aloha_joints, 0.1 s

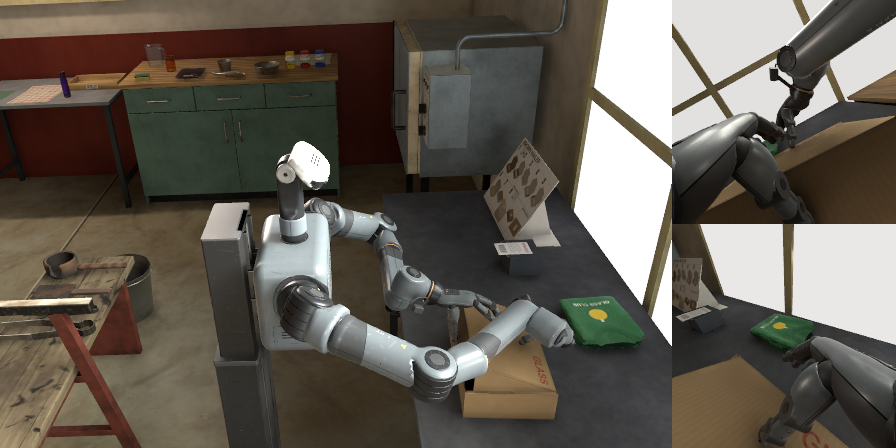R joints 65 41 -64 78 90 -41 35, 684 4 121, -25 54 -81, 94 33 -7, 96, tips 17 -7 123, 29 104 124, 6 107 125, -18 107 121. L joints 44 48 -74 130 -11 -80 97, 511 -1 160, 45 -20 -87, -89 -1 -46, 96, tips 17 18 120, 29 -104 124, 6 -107 124, -18 -107 121. Torso joints 634. Base. Camera 191 -1305 1210, -3 87 -48, 100 1 -4
[0.773, 0.834, -1.284, 2.275, -0.186, -1.390, 1.701, 1.00, 0.017, 0.018, 0.120, 0.029, -0.104, 0.124, 0.006, -0.107, 0.124, -0.018, -0.107, 0.121, 1.137, 0.716, -1.117, 1.364, 1.563, -0.717, 0.613, 1.00, 0.017, -0.007, 0.123, 0.029, 0.104, 0.124, 0.006, 0.107, 0.125, -0.018, 0.107, 0.121, 0.634, 0.000, 0.000, 0.000]

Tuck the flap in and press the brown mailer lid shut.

[0.772, 0.827, -1.287, 2.237, -0.199, -1.360, 1.705, 0.94, 0.017, 0.009, 0.123, 0.029, -0.106, 0.123, 0.006, -0.108, 0.124, -0.018, -0.106, 0.122, 1.133, 0.715, -1.118, 1.363, 1.560, -0.712, 0.613, 1.00, 0.017, -0.007, 0.122, 0.029, 0.106, 0.124, 0.006, 0.107, 0.124, -0.018, 0.107, 0.121, 0.634, 0.000, 0.000, 0.000]
